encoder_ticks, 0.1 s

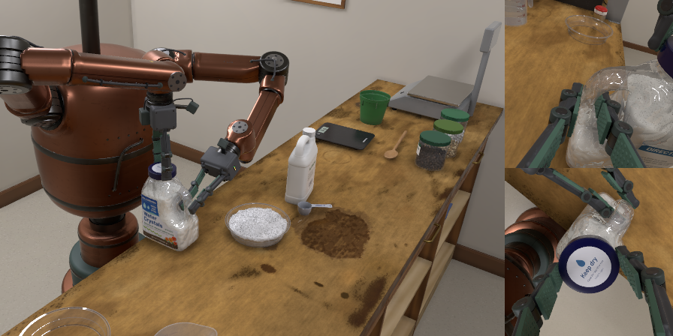R joints 125 68 -102 118 -59 77 -170, 394 -130 220, 0 0 -100, 83 -56 0, 72. L joints 84 54 -97 114 -8 9 -96, 480 -122 129, 1 -91 -42, -100 -1 -1, 20. Torso joints 408. Camera 1224 -1020 881, -46 75 -48, 84 55 5
3466,2823,892,3387,1372,2927,112,72,3003,2663,942,3351,1954,2152,961,20,408

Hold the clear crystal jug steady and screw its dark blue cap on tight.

3462,2823,891,3391,1367,2922,115,63,3003,2662,942,3349,1958,2157,964,0,408
